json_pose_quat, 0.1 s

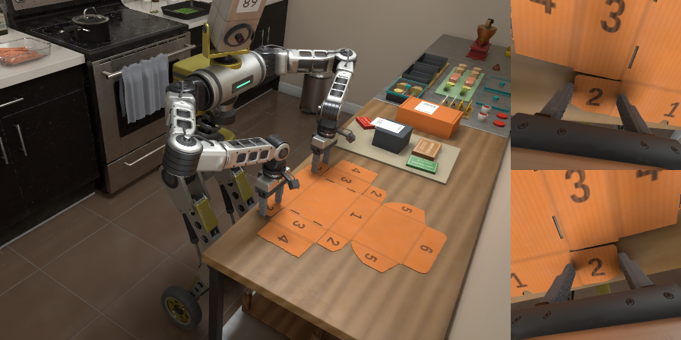R 355 -172 870, 0 4 -100, -5 -100 -4, 71. L 371 131 871, 0 -5 -100, -5 -100 5, 71. Base. Camera 844 -1085 1684, -43 71 -56, 83 56 7
{"right": {"position": [0.355, -0.172, 0.870], "rotation": [0.021, -0.999, 0.027, 0.001], "gripper": 0.071}, "left": {"position": [0.371, 0.131, 0.871], "rotation": [0.024, 0.999, -0.024, 0.000], "gripper": 0.071}, "base": [0.000, 0.000, 0.000]}

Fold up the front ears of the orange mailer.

{"right": {"position": [0.338, -0.153, 0.871], "rotation": [0.026, -1.000, 0.005, 0.001], "gripper": 0.070}, "left": {"position": [0.341, 0.147, 0.872], "rotation": [0.028, 1.000, -0.002, 0.000], "gripper": 0.070}}
